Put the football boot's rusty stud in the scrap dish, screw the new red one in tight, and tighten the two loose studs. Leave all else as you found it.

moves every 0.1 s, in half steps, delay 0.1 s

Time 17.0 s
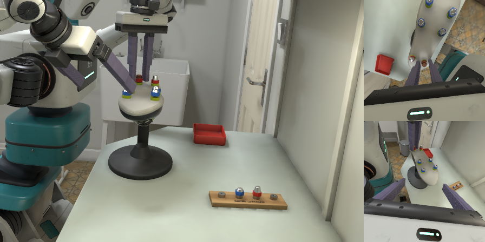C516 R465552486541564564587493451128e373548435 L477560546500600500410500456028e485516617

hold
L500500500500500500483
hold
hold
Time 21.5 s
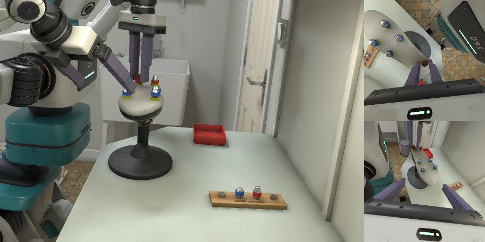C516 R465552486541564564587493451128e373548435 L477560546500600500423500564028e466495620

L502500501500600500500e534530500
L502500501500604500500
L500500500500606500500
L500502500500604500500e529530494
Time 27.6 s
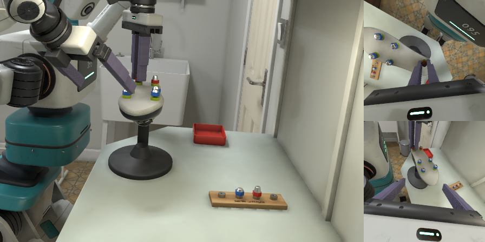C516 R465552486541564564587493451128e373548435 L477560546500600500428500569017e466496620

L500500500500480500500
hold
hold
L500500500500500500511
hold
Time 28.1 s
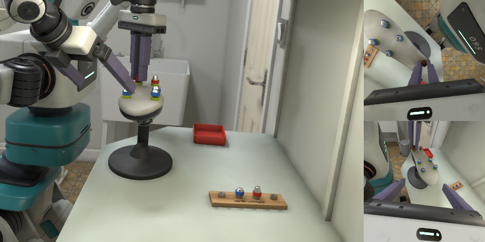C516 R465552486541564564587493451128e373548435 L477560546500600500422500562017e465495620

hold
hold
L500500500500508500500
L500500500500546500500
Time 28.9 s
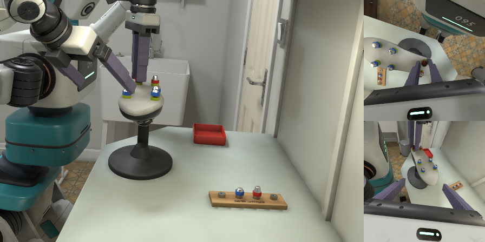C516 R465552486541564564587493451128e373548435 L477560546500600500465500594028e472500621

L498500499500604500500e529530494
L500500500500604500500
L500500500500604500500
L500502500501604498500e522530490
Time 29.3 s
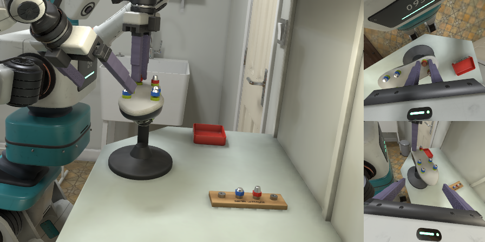C516 R465552486541564564587493451128e373548435 L477560546500600499544501590028e479508620

L501500498501604498500e515520492
L500500500500604500500e507510495
L500500500500604500500e500500500
L500500500500604500500e501502498
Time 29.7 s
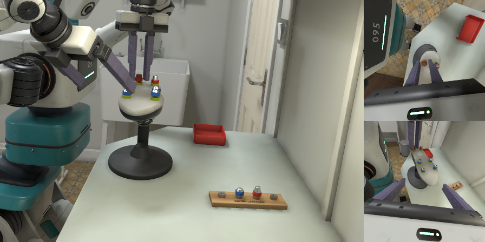C516 R465552486541564564587493451128e373548435 L477560546500600500598500521028e482512618

L498500499500604500500e500500500
L500500500500604500500e501502498
L500500500500604500500e500500500
L500500500500606500500e499498502
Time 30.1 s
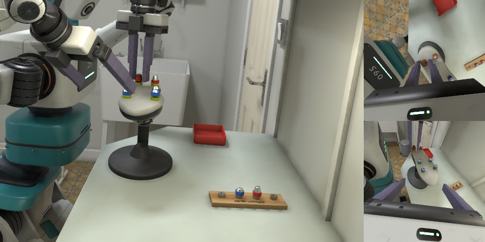C516 R465552486541564564587493451128e373548435 L477560546500600500588500453028e483513618

L500500500498606499500e499498502
L500500500498604499500e499498502
L500500500500604500500e497498500
L500500500500604500500e501502498
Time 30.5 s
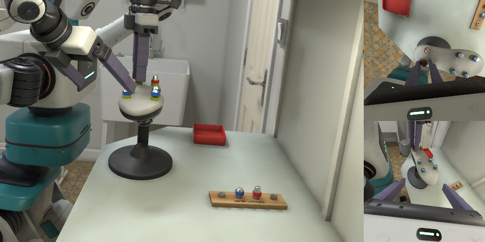C516 R465552486541564564587493451128e373548435 L477560546500600500527500404028e482513618

L500500500500604500500e500500500
L500500500500604500500e502502501
L500500500498604499500e502502501
L500500500498604499500e508512497
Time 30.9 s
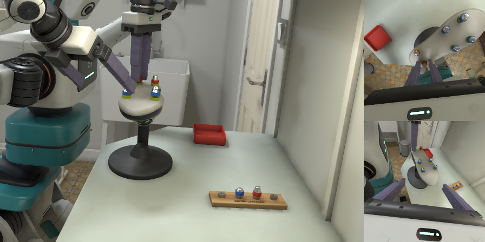C516 R465552486541564564587493451128e373548435 L477560546500600500441500419028e483513618

L502500501500598500500
L500500500500560500500
L500500500500520500500
hold
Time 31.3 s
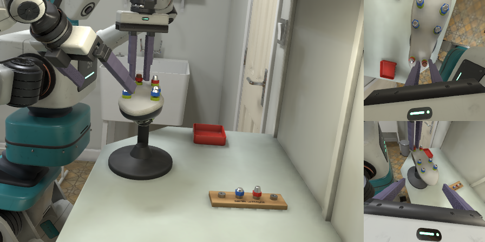C516 R465552486541564564587493451128e373548435 L477560546500600500407500463028e485517617

L500500500500498500483
Le496494502
L500500500500500500500
L500500500
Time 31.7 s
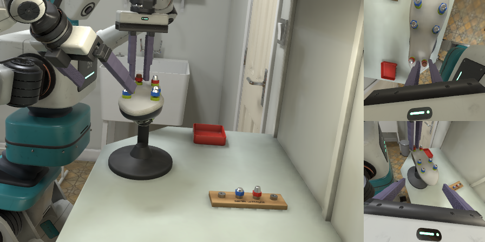C516 R465552486541564564587493451128e373548435 L477560546500600500407500464028e485516617

hold
hold
L500500500500492500493
L500500500500456500504
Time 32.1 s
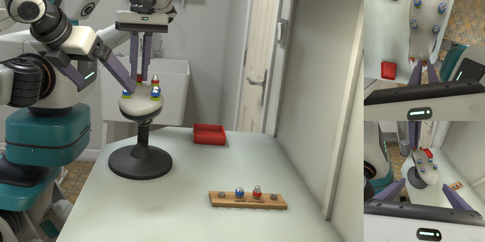C516 R465552486541564564587493451128e373548435 L477560546500600500408500462017e485516617

L500500500500416500500e484472510
L500500500500398500500
L500500500500396500500e475466510
L500500500500396500500
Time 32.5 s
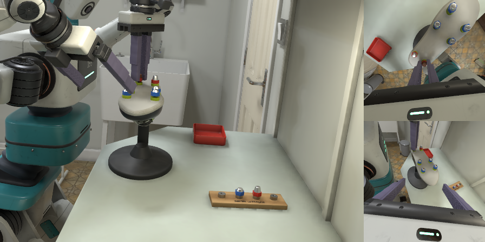C516 R465552486541564565587493451128e373548435 L477560546500600500447500415017e482512618

L500500500500396500500e472468508
L500500500500396500500
L500500500500396500500e468468504
L500500500500396500500
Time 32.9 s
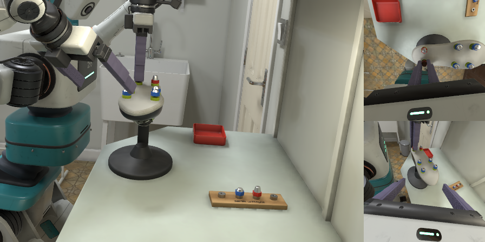C516 R465552486541564564587493451128e373548435 L477560546500600500524500403017e476505620

L500500500500396500500e463466500
L500500500500396500500
L500500500500396500500
L500500500500396500500e485488495
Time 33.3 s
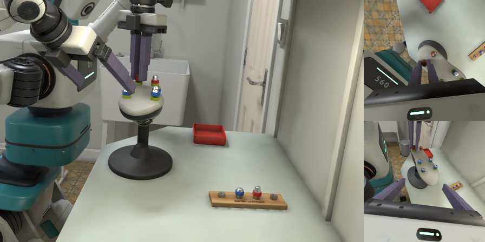C516 R465552486541564565587493451128e373548435 L477560546500600500591500459017e467496621

L501500498500394500500e495496496
L501500498500396500500e501500498
L500500500500396500500e501502498
L500500500500396500500e497498500
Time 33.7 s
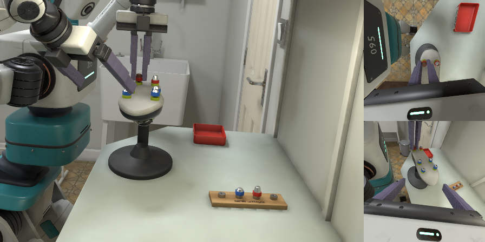C516 R465552486541564564587493451128e373548435 L477560546500600500596500528017e466496620

L500500500500396500500e500500500
L501500498500394500500e503502500
L501500498499394502500e503502500
L501500498499396502500e502502501
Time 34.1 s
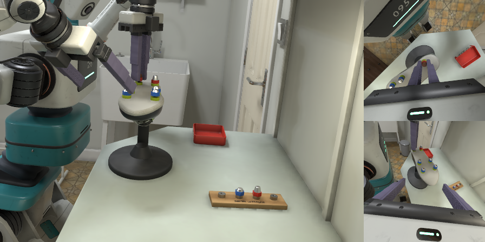C516 R465552486541564564587493451128e373548435 L477560546500600500546500589017e466496620

L500500500500396500500e499498502
L500500500500396500500e497498500
L500500500500396500500e500500500
L501500498500394500500e502500501
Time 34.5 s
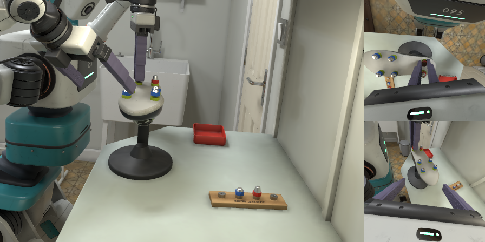C516 R465552486541564564587493451128e373548435 L477560546500600500468500595017e466495620

L501500498500402500500
L501500498500440500500e492496501
hold
hold
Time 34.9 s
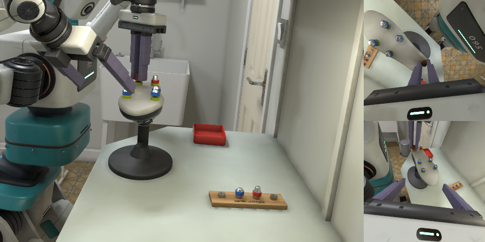C516 R465552486541564564587493451128e373548435 L477560546500600500422500563017e465495620

hold
L500500500498500499511
hold
L501500498500500500500
hold
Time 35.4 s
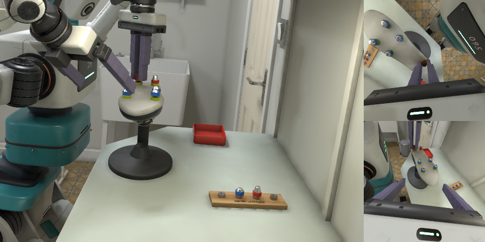C516 R465552486541564564587493451128e373548435 L477560546500600500422500563018e465495620

hold
hold
L499500502500508500500
L499500502500546500500
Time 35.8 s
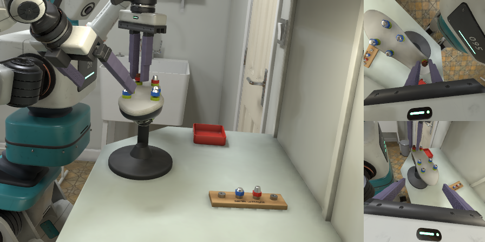C516 R465552486541564564587493451128e373548435 L477560546500600500423500564028e465495620

L500500500500584500500
L503500500500600500500e536528502
L500500500500604500500
L497500500500604500500e531530498
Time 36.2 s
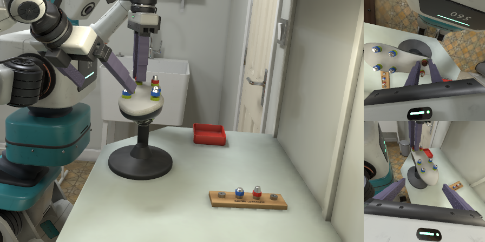C516 R465552486541564564587493451128e373548435 L477559546500600500485500599028e473501620

L500502500500604500500
L500502500500604500500
L500500500500604500500e526530491
L500500500501604498500
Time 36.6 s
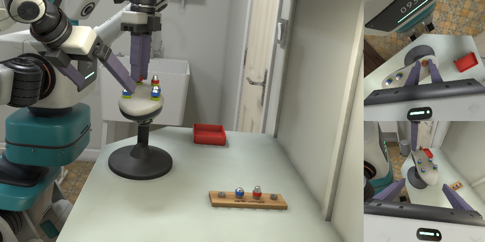C516 R465552486541564564587493451128e373548435 L477560546500600499552501585028e478507620

L500500500501604498500e522528487
L500500500500604500500e510512495
L500500500500604500500e503504497
L500500500500604500500e500500497
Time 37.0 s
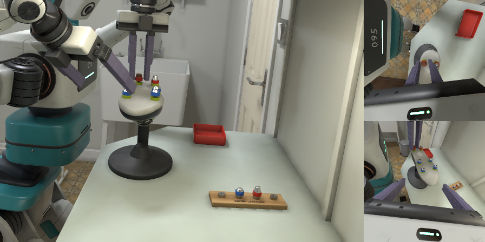C516 R465552486541564564587493451128e373548435 L477560546500600500599500512028e482512618

L500500500500606500500e498498499
L500500500500604500500e501502498
L500500500500604500500e500500500
L500502500500604500500e497494500
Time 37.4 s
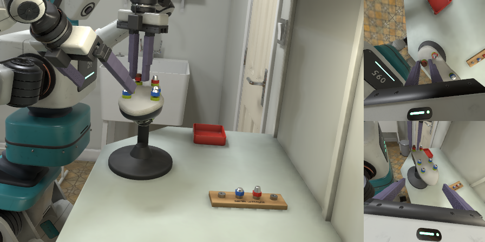C516 R465552486541564564587493451128e373548435 L477560546499600500583500445028e482513618

L500500500498604499500e500498500
L500500500498606499500e499498502
L500500500500606500500e500502500
L500500500500604500500e501502498
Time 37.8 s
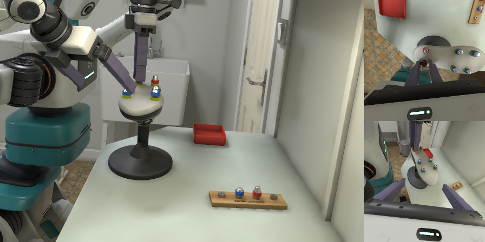C516 R465552486541564564587493451128e373548435 L477560546500600500507500400028e482512618

L500500500500604500500e500500500
L500500500498604499500e503502500
L500500500498604499500e500500500
L500500500500604500500e504506498
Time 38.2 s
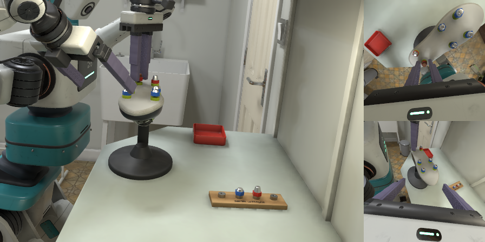C516 R465552486541564564587493451128e373548435 L477560546500600500433500426028e483513618

L500500500500596500500
L500500500500560500500
hold
L500500500500502500500
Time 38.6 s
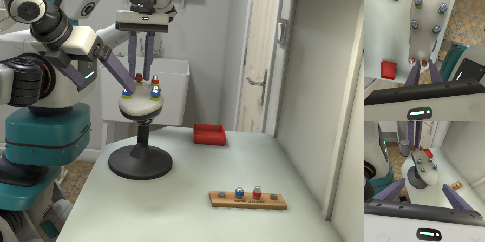C516 R465552486541564564587493451128e373548435 L477560546500600500407500464028e485516617

L500500500500500500483
hold
hold
hold
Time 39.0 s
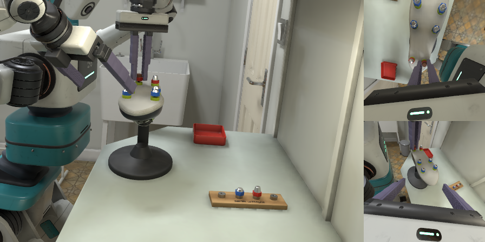C516 R465552486541564564587493451128e373548435 L477560546500600500407500464017e485516617

L500500500500492500500
L500500500500456500493e489482506
L500500500500418500504
L500500500500402500500e478470510
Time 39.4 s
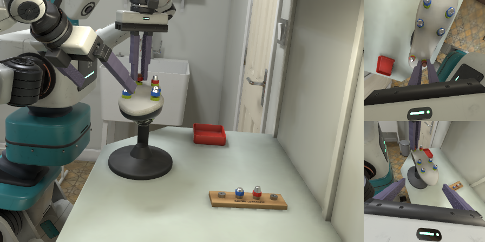C516 R465552486541564564587493451128e373548435 L477560546500600500424500436017e483513618

L500500500500400500500
L500500500500400500500e472468508
L500500500500400500500
L500500500500400500500e472468505
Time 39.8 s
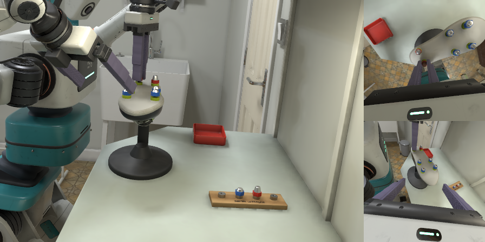C516 R465552486541564564587493451128e373548435 L477560546500600500481500402017e478508619

L500500500500400500500
L500500500500398500500e467468501
L500500500500398500500
L500500500500400500500e463468497
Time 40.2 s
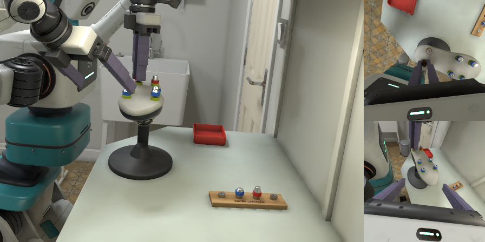C516 R465552486541564564587493451128e373548435 L477560546500600500555500417017e472501621

L500500500500400500500e471476496
L501500498500400500500e487490497
L501500498502400501500e497498497
L501500498500400500500e501502498
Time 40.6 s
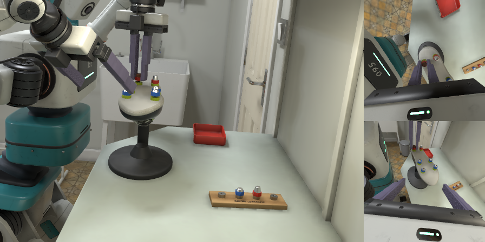C516 R465552486541564564587493451128e373548435 L477560546500600500599500489017e466496620

L501500498500398500500e503502500
L501500498500398500500e500500500
L501500498500400500500e498498499
L501500498500400500500e502500501
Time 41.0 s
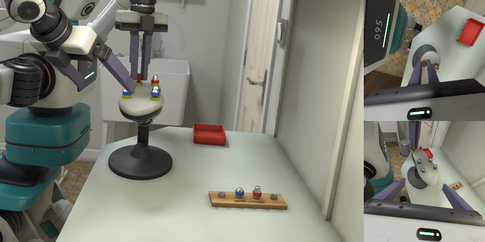C516 R465552486541564564587493451128e373548435 L477560546500600500584500554017e466496620

L501500498500398500500e503502500
L501498498500398500500e500500500
L501498498500400500500e499500502
L501498498500400500500e500500503
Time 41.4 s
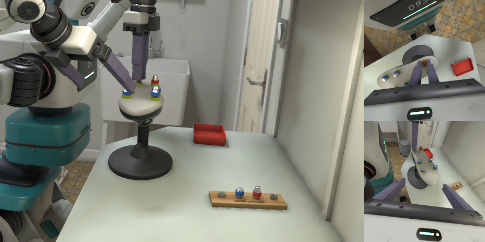C516 R465552486541564564587493451128e373548435 L477559546500600500522500598017e466496620

L501498498500406500500e500500503
L500496500500442500500e503504503
L500496500
L500498500500498500500
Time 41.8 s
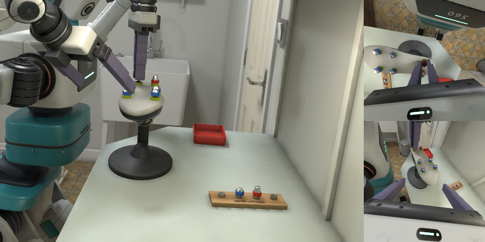C516 R465552486541564564587493451128e373548435 L477559546500600500468500595017e467496620

hold
hold
hold
L502492501
L503484503498504499500
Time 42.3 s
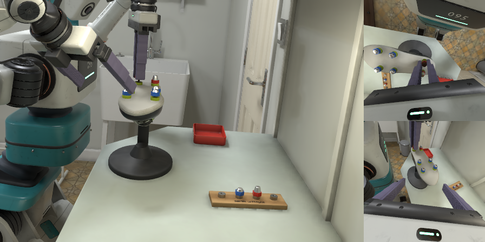C516 R465552486541564564587493451128e373548435 L477559546500600500468500595017e467496620

L516480512497514495500
L534480522498528490500
L558488537497550485500
L579496550497568476500
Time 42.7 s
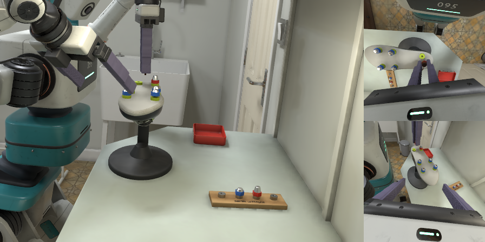C516 R465552486541564565587493451128e373548435 L484554550507600497491504600017e469498626

L592504561501582469500
L595512564506590466500e520540584
L582518558512592465500e514542578
L563522549517594465500e511544570
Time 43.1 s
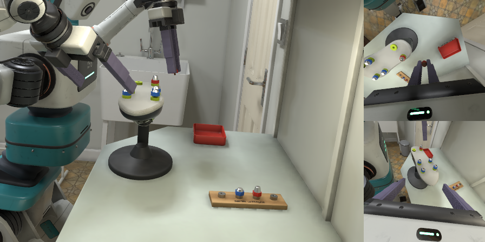C516 R465552486541564565587493451128e373548435 L504557564526596488555495583017e474507644

L541526541524594466500e507542562
L525532535529594467500e504540554
L519536530533594471500e503540548
L521540531538594472500e502540541
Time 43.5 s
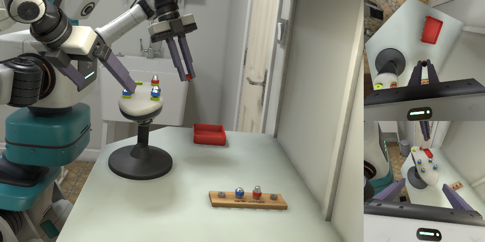C516 R465552486541564565587493451128e373548435 L511564572540590483591464522017e475517657

L527546534542592473500e503540537
L534550537546592474500e502540534
L538552538551592475500e501538530
L540554537552590476500e499538528
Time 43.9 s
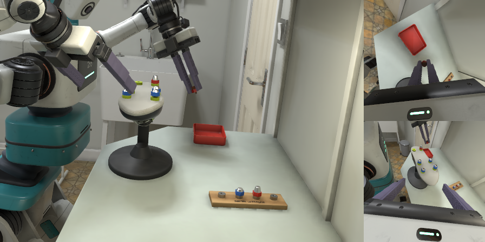C516 R465552486541564564587493451128e373548435 L519574580546588484570453446017e475526665

L540552537552590476500e496536529
L541552538552590476500e494534529
L538554536551584478500e493532526
L533554532548576481500e493528523
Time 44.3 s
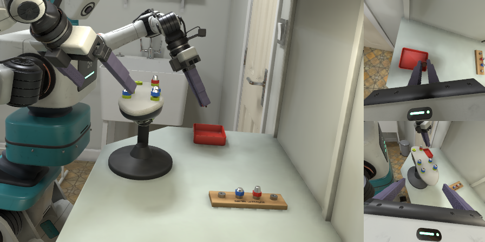C516 R465552486541564565587493451128e373548435 L527585587550586485518473405017e475532669

L526550525537558485500e494524516
L518542519526540491500
L509532511515522495500
L505520504505508497500
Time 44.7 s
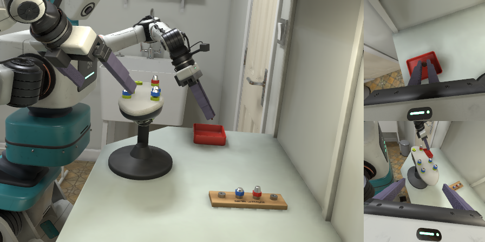C516 R465552486541564564587493451128e373548435 L532595592552584487477499403017e474537673

L500510500
L500504500
hold
L500500500
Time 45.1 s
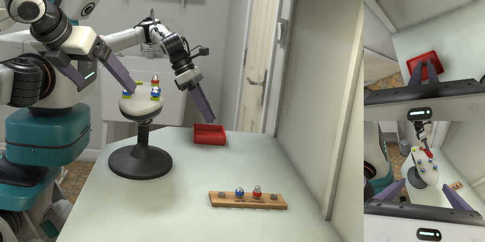C516 R465552486541564564587493451128e373548435 L532598592553584487476500403017e474539673

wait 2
L502508501500502500500
L502520501
L502532504
L502542504
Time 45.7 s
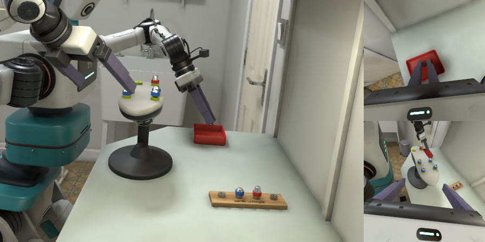C516 R465552486541564564587493451128e373548435 L532600593553584486475500403017e474541674

L502540504
L502532501
L500520500
L498512499500500500513
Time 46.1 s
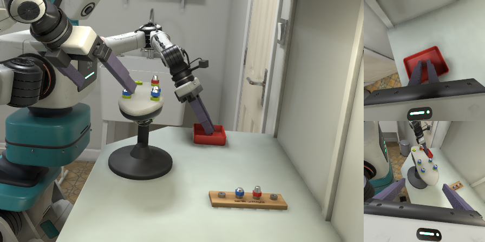C516 R465552486541564564587493451128e373548435 L533608593553584486475500403017e475544674

hold
L500502500
hold
hold
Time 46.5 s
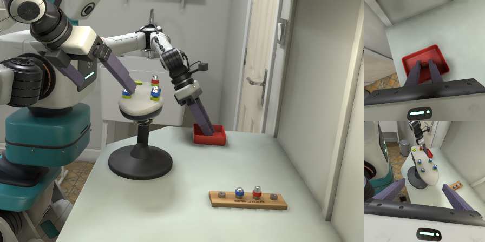C516 R465552486541564564587493451128e373548435 L533609593553584486475500403030e475545674

hold
hold
hold
hold
